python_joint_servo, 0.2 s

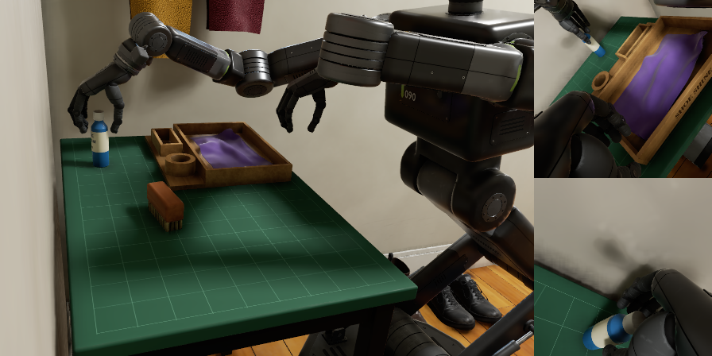R joints 72 31 -42 71 35 -80 31, 694 -300 89, 0 0 -100, 98 -18 0, 46, tips 15 18 124, 21 79 125, 4 79 125, -12 79 122, -27 81 110. L joints 104 -10 -90 119 58 -97 106, 288 -167 122, 0 0 -100, -93 38 0, 32, tips 15 -23 124, 21 -70 126, 4 -70 125, -13 -71 122, -28 -72 110. Torso joints 189. Base. Camera 773 757 431, -38 -84 -39, -92 38 9
right.servo_j([1.263, 0.541, -0.726, 1.236, 0.610, -1.392, 0.544])
right.gripper.move(0.046)
right.move_thumb(0.015, 0.018, 0.124)
right.move_index(0.021, 0.079, 0.125)
right.move_middle(0.004, 0.079, 0.125)
right.move_ring(-0.012, 0.079, 0.122)
right.move_little(-0.027, 0.081, 0.110)
left.servo_j([1.812, -0.173, -1.564, 2.084, 1.015, -1.697, 1.849])
left.gripper.move(0.032)
left.move_thumb(0.015, -0.023, 0.124)
left.move_index(0.021, -0.070, 0.126)
left.move_middle(0.004, -0.070, 0.125)
left.move_ring(-0.013, -0.071, 0.122)
left.move_little(-0.028, -0.072, 0.110)
torso.move(0.189)
base.move(0.000, 0.000, 0.000)

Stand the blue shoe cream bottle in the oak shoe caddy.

right.servo_j([1.260, 0.547, -0.744, 1.235, 0.616, -1.376, 0.554])
right.gripper.move(0.048)
right.move_thumb(0.015, 0.016, 0.124)
right.move_index(0.021, 0.078, 0.125)
right.move_little(-0.027, 0.082, 0.110)
